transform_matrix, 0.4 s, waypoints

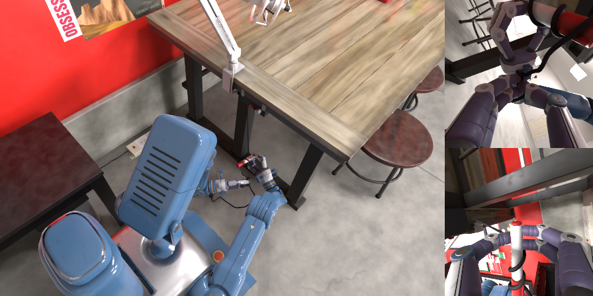R 648 116 359, 26 92 30, -15 34 -93, 11, tips 0 -18 131, 12 11 131, -12 10 129. L 545 50 304, 75 -64 17, -36 -18 92, 0, tips 0 8 145, 12 -5 147, -12 0 146. Camera -26 -311 1491, 43 40 -81, 71 -70 3
right matrix: 0.955 -0.147 0.258 0.648 -0.196 0.342 0.919 0.116 -0.223 -0.928 0.298 0.359; gripper: 0.011; thumb: 0.000 -0.018 0.131; index: 0.012 0.011 0.131; middle: -0.012 0.010 0.129
left matrix: 0.561 -0.357 0.747 0.545 0.745 -0.176 -0.643 0.050 0.361 0.917 0.167 0.304; gripper: 0.000; thumb: 0.000 0.008 0.145; index: 0.012 -0.005 0.147; middle: -0.012 0.000 0.146

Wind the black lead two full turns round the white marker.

right matrix: 0.954 -0.146 0.263 0.649 -0.201 0.342 0.918 0.118 -0.224 -0.928 0.297 0.363; gripper: 0.000; thumb: 0.000 0.007 0.113; index: 0.012 -0.007 0.119; middle: -0.012 -0.007 0.120
left matrix: 0.562 -0.356 0.747 0.547 0.744 -0.177 -0.644 0.054 0.362 0.917 0.165 0.311; gripper: 0.001; thumb: 0.000 -0.022 0.124; index: 0.012 0.018 0.132; middle: -0.012 0.020 0.132
